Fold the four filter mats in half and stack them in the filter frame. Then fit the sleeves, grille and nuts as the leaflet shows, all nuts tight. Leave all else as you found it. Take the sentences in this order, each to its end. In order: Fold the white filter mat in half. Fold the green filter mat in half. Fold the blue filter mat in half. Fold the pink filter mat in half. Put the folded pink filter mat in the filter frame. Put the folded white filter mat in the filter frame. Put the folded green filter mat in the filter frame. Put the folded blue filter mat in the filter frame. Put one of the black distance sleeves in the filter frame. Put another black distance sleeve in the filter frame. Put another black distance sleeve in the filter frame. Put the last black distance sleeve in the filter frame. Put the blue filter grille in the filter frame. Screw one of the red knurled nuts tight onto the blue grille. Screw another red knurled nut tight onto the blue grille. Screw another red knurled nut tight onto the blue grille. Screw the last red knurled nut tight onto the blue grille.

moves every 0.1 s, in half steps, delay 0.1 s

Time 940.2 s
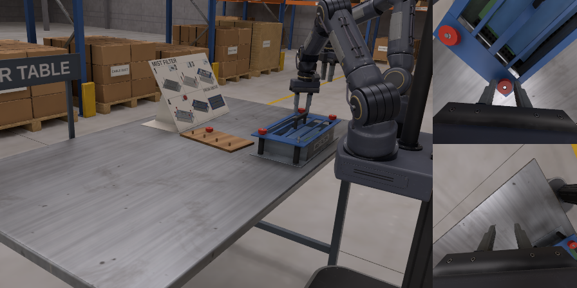C519 R627578708500600500540500408039e673486654 L591602656499600499401499485037e593503589

L500500497500500500495
hold
L500498497
L500498497502500499495
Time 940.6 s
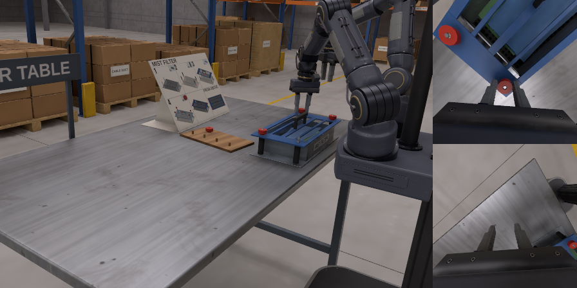C519 R627578708500600500540500408039e673486654 L591602656499600499401499485030e593503589

L500498497502500499495
hold
L500498497500500500495
L500498497500500500504
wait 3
L500498497501510502500
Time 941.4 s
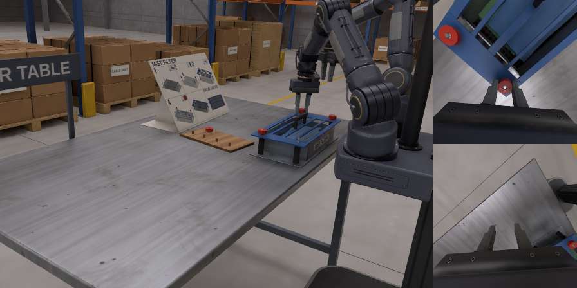C519 R627578708500600500540500408039e673486654 L591602656499600499401499486027e593503589

L500498497500540500500
L500498497500568500500
L500498497500582500500
L500498497500582500500
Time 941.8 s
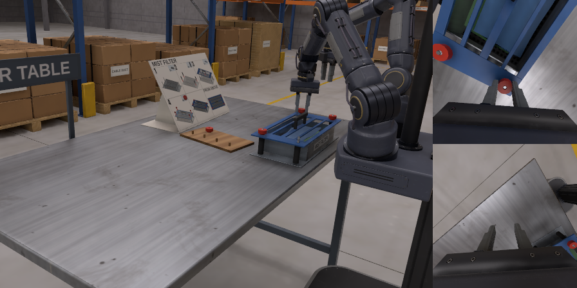C519 R627578708500600500540500408039e673486654 L591602656499600500402499519027e590504589

L500498497500584500500
L500498497500582500500
L500498497500584500500
L500498497500584500500
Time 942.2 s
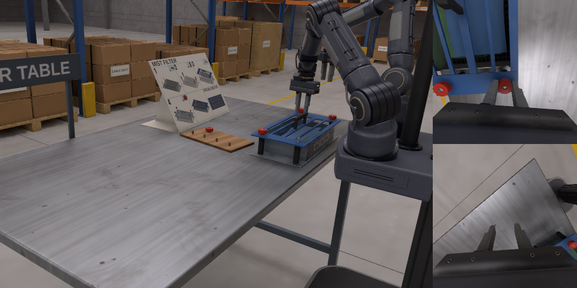C519 R627578708500600500540500408039e673486654 L591602656499600500429499571027e585505588

L500498497500584500500
L500498497500582500500
L500498497500584500500
L500498497500584500500
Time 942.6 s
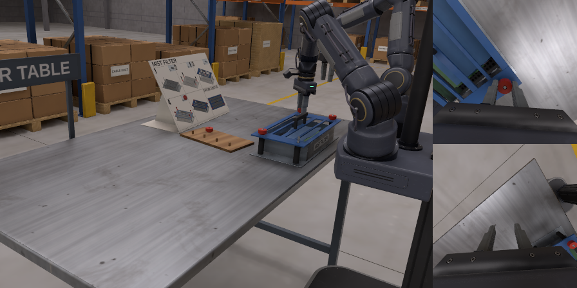C519 R627578708500600500540500408039e673486654 L591603656499600500481499598027e580508587

L500498497500584500500
L500498497500582500500
L500498497500582500500
L500498497500582500500
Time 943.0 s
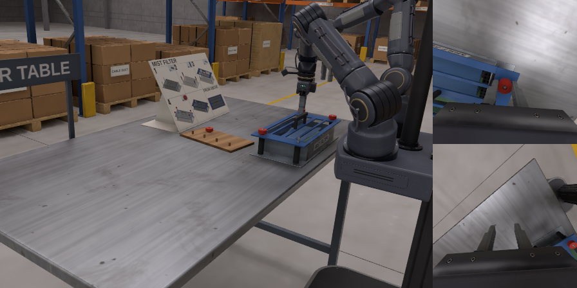C519 R627578708500600500540500408039e673486654 L591603656500600501540499591027e574511586

L500498497500582500500
L500498497500582500500
L500498497500584500500
L500498497500582500500
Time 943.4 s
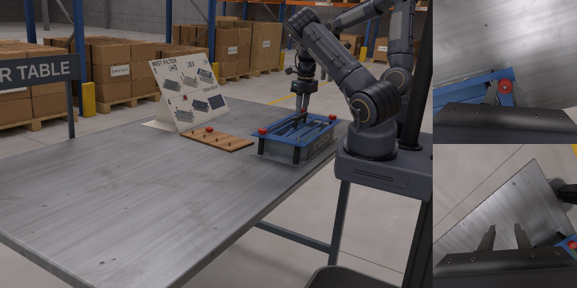C519 R627578708500600500540500408039e673486654 L591603656500600501585499553027e570514586

L500498497498572501500
L500498497500542500500
L500498497500516500500
hold
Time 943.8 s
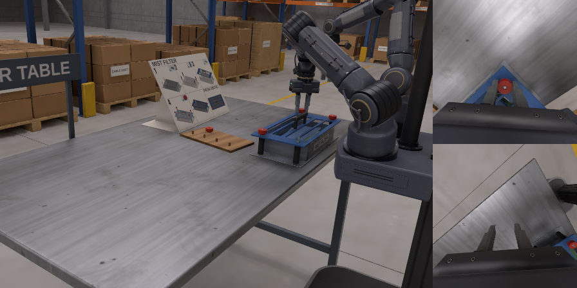C519 R627578708500600500540500408039e673486654 L591603656500600501599500515027e567517586

hold
L500498497500500500515
hold
hold
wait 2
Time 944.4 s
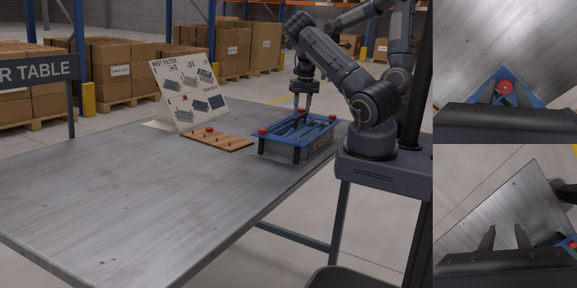C519 R627578708500600500540500408039e673486654 L591603656500600500599500514042e567517586

hold
hold
L500500497500486500500
L500500497500440500500
L502498499501398502500
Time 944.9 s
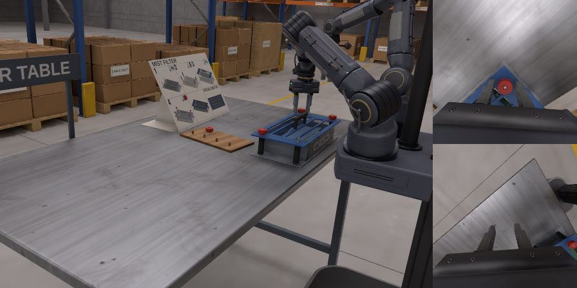C519 R627578708500600500540500408039e673486654 L591603656500600500597500523042e567517586

L503498498501380502500
L500498497501376502500
L500498497502376499500
L500498497502376499500
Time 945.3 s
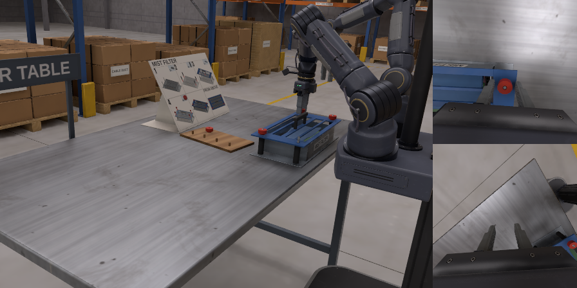C519 R627578708500600500540500408039e673486654 L591603656499600501547500588042e573512586

L500498497500374500500
L500498497501374502500
L500498497501376502500
L500498497500374500500
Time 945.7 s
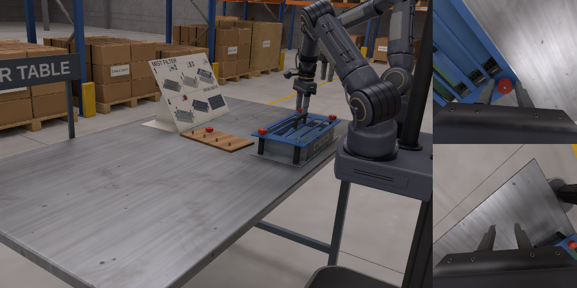C519 R627578708500600500540500408039e673486654 L591603656498600501460499592042e580507587

L499498498500374500500
L500498497500374500500
L502498496501376502500
L500498497501390502500
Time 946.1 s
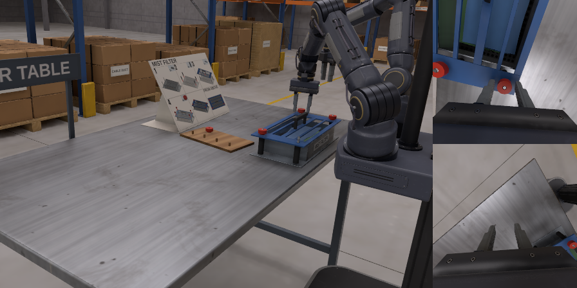C519 R627578708500600500540500408039e673486654 L591603656499600499403499525042e589504588

L500498497500438500500
L500500497502476499500
L500500497
hold
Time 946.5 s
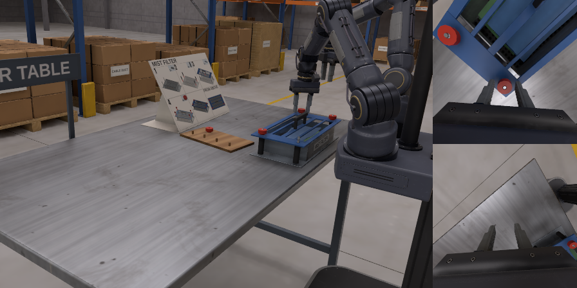C519 R627578708500600500540500408039e673486654 L591603656499600499401499485042e593503589

hold
L500498497500502500495
hold
L500498497500500500495
hold
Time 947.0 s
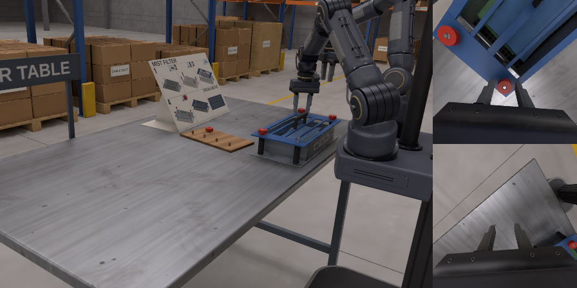C519 R627578708500600500540500408039e673486654 L591603656499600499401499486038e593503589

L502498499500500500495
hold
L500498497500500500495
hold
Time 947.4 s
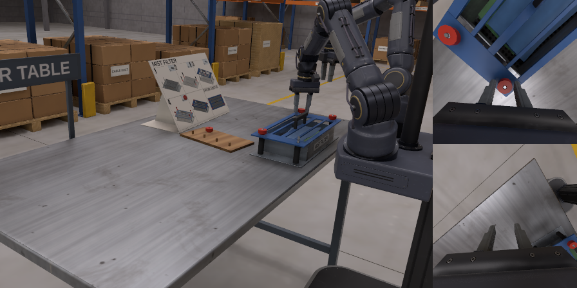C519 R627578708500600500540500408039e673486654 L591603656499600499401499486037e593503589

hold
L500500497500500500495
hold
L500498497500500500495
L500498497501500502495
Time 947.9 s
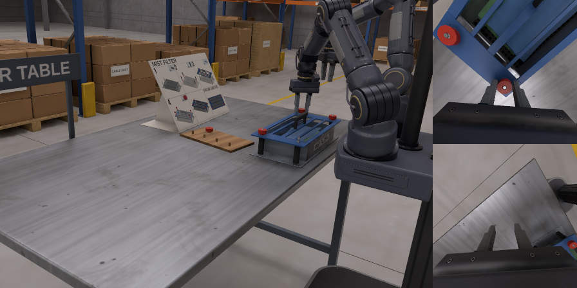C519 R627578708500600500540500408039e673486654 L591603656499600499401499486028e593503589

hold
L500498497500500500495
L500498497500500500504
hold
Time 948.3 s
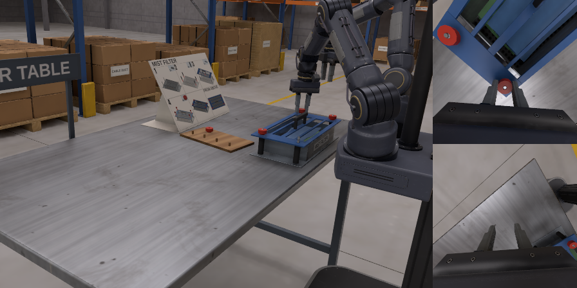C519 R627578708500600500540500408039e673486654 L591603656499600499401499486028e593503589

hold
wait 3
L500498497500510500500
L500498497500540500500
L500498497500568500500
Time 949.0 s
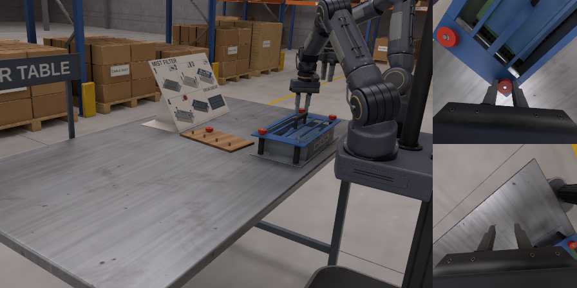C519 R627578708500600500540500408039e673486654 L591603656499600499400499492027e593503589

L500498497500580500500
L500498497500582500500
L500498497500582500500
L500498497500584500500
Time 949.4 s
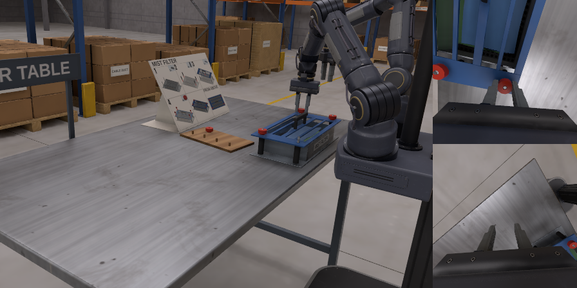C519 R627578708500600500540500408039e673486654 L591603656499600500412499547027e588504588

L500498497500584500500
L500498497500584500500
L500498497500582500500
L500498497500582500500
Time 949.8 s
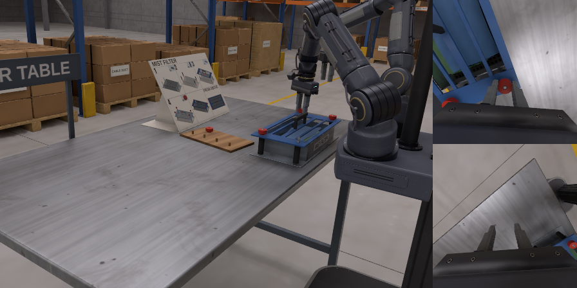C519 R627578708500600500540500408039e673486654 L591603656499600501454499589027e582506587

L500498497500582500500
L500498497500582500500
L500498497498584501500
L500498497498584501500
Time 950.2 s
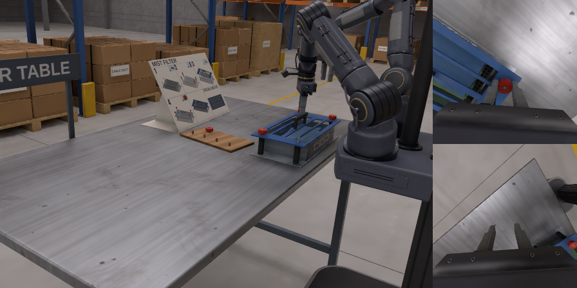C519 R627578708500600500540500408039e673486654 L591603656499600501511499599027e577509586

L500498497500584500500
L500498497500582500500
L500498497500584500500
L500498497500582500500
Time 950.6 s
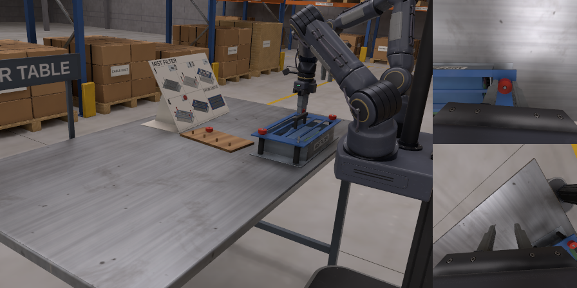C519 R627578708500600500540500408039e673486654 L591603656499600501566500575027e572512586

L500498497500582500500
L500498497500582500500
L500498497500572500500
L500498497500544500500
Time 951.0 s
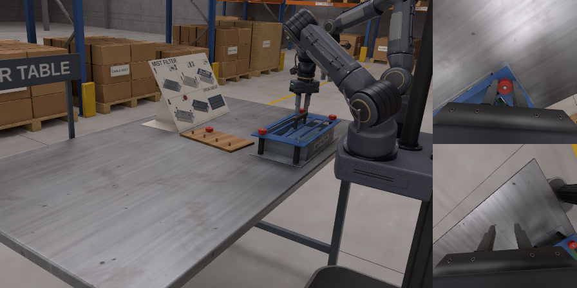C519 R627578708500600500540500408039e673486654 L591603656500600501597500526027e568516586

hold
hold
L500498497500500500515
hold
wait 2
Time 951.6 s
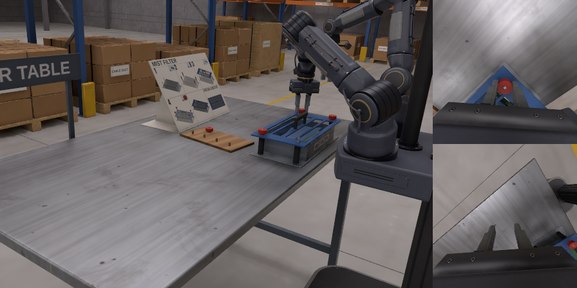C519 R627578708500600500540500408039e673486654 L591603656500600501599499514027e567517586

hold
hold
hold
L500500497500486500500
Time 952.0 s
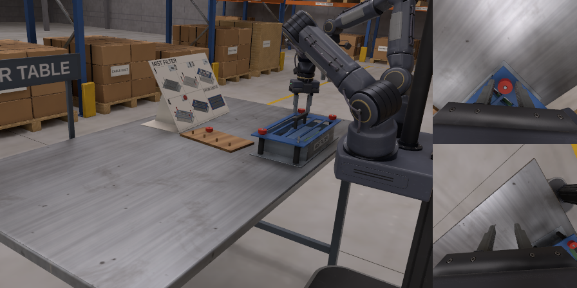C519 R627578708500600500540500408039e673486654 L591603656500600501599500514042e567517586

L502500499500440500500
L502498499501398502500
L500498497501378502500
L500498497503376500500
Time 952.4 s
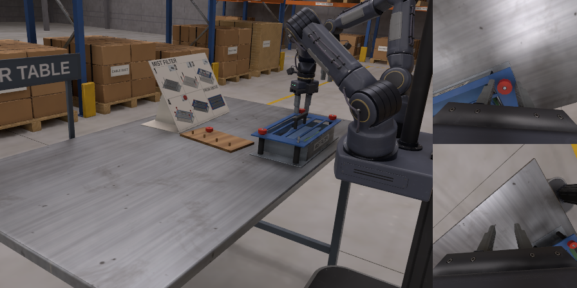C519 R627578708500600500540500408039e673486654 L591603656499600501580500560042e570515586

L500498497502378499500
L500496497500374500500
L500498497500376500500
L500498497501374502500
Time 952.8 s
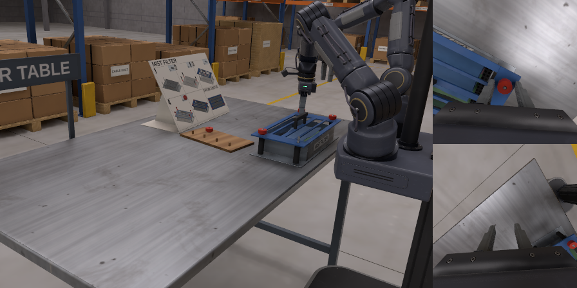C519 R627578708500600500540500408039e673486654 L591603656498600501503499600042e577509587

L500498497501376502500
L500498497500376500500
L502500496500376500500
L501498494500376500500
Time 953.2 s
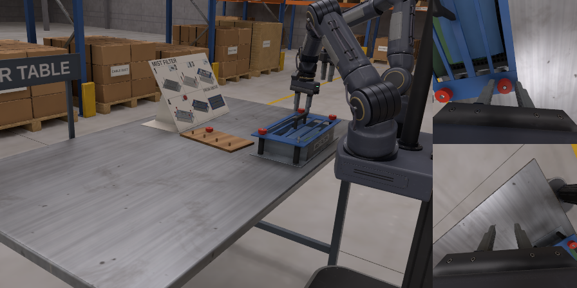C519 R627578708500600500540500408039e673486654 L591603656498600499424499565042e585506588

L500498497501376502500
L500498497503390500500
L500500497500434500500
L500498497
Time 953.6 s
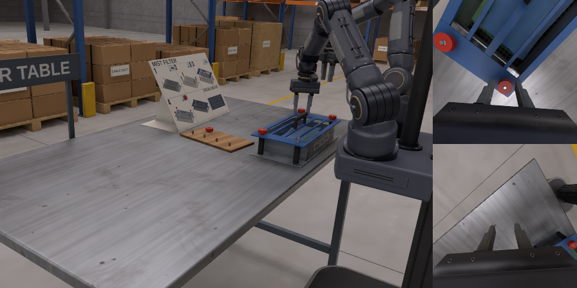C519 R627578708500600500540500408039e673486654 L591603656498600499401498489042e593503589

L500498497500498500500
hold
hold
hold
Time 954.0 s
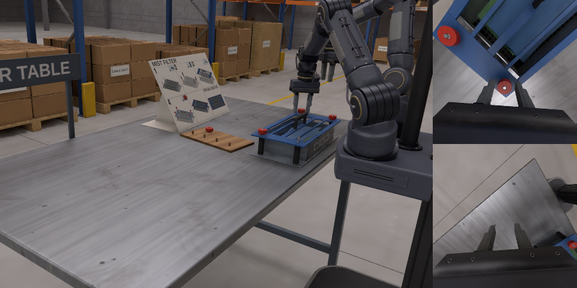C519 R627578708500600500540500408039e673486654 L591603656499600498401498486042e594503590

L500500497500500500495
hold
L500498497500500500495
hold
L502498499500500500495
hold
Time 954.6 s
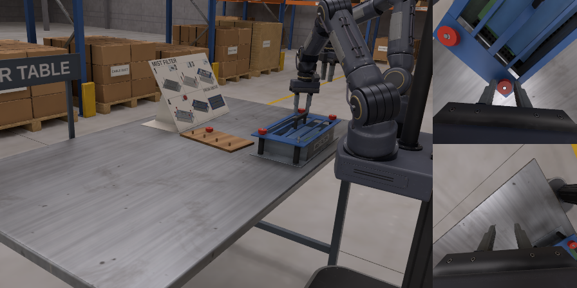C519 R627578708500600500540500408039e673486654 L591603656499600498401498486033e594503590

L500500497500500500495
hold
L500498497500500500495
hold
L500498497501500502495
L500498497501500502504
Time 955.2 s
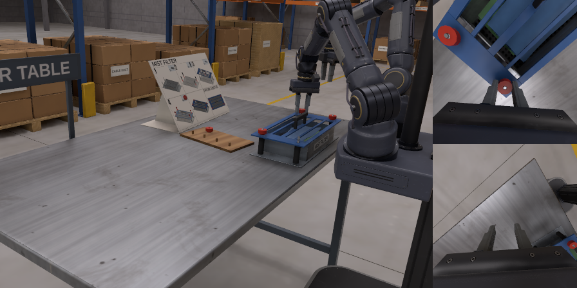C519 R627578708500600500540500408039e673486654 L591603656499600498401499486027e594503590

hold
L500498497500500500500
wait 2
L500498497500510500500
L500498497500538500500
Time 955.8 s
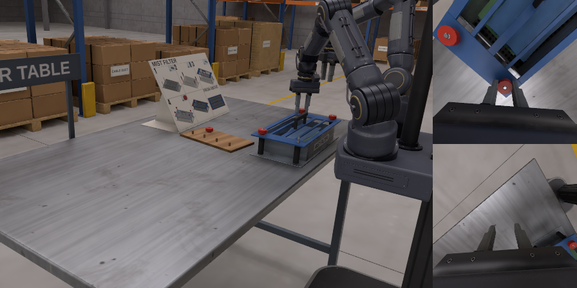C519 R627578708500600500540500408039e673486654 L591603656499600498401498486027e594503590

L500498497500564500500
L500498497500578500500
L500498497500580500500
L500498497500580500500
